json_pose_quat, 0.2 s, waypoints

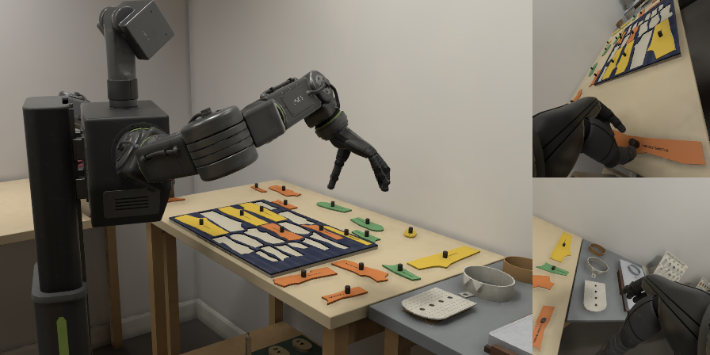R 456 -320 1122, 0 0 -100, 96 -29 0, 81, tips 13 -10 103, 18 89 104, 3 90 105, -11 90 102, -24 88 86. L 217 617 891, 0 0 -100, -87 50 0, 14, tips 13 -21 105, 13 -58 106, 6 -36 62, -8 -34 55, -18 -33 50. Base. Camera -68 -1404 1432, 29 93 -24, 95 -30 0
{"right": {"position": [0.456, -0.320, 1.122], "rotation": [0.002, -0.804, -0.594, 0.000], "gripper": 0.081, "thumb": [0.013, -0.010, 0.103], "index": [0.018, 0.089, 0.104], "middle": [0.003, 0.090, 0.105], "ring": [-0.011, 0.090, 0.102], "little": [-0.024, 0.088, 0.086]}, "left": {"position": [0.217, 0.617, 0.891], "rotation": [0.000, -0.500, 0.866, 0.000], "gripper": 0.014, "thumb": [0.013, -0.021, 0.105], "index": [0.013, -0.058, 0.106], "middle": [0.006, -0.036, 0.062], "ring": [-0.008, -0.034, 0.055], "little": [-0.018, -0.033, 0.050]}, "base": [0.000, 0.000, 0.000]}

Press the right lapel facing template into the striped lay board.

{"right": {"position": [0.457, -0.320, 1.122]}, "left": {"position": [0.218, 0.618, 0.872], "rotation": [0.000, -0.499, 0.867, 0.000], "gripper": 0.006, "thumb": [0.013, -0.025, 0.105], "index": [0.013, -0.050, 0.106], "little": [-0.018, -0.033, 0.049]}}
